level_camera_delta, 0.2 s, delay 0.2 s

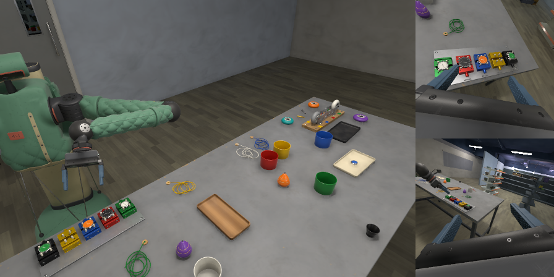R -1054 473 556, 94 7 -33, -27 -44 -86, 110. L -478 631 693, 16 66 -74, -96 -7 -26, 110. Base. Camera 768, -2 54 84, 100 4 0

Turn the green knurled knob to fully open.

R500500500500500500500 L529511505503484497500
